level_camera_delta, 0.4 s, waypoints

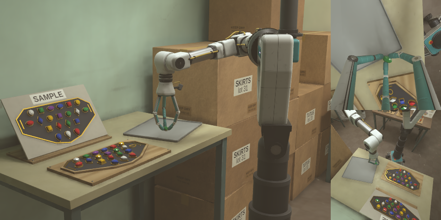R 1 509 1810, 0 100 0, 13 0 -99, 16, tips 0 -14 198, 13 7 199, -13 7 199. Base. Camera 569, 0 23 97, 100 0 0

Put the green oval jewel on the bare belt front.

R435497438500540500485t500504499i493497497m508496498 B500500500
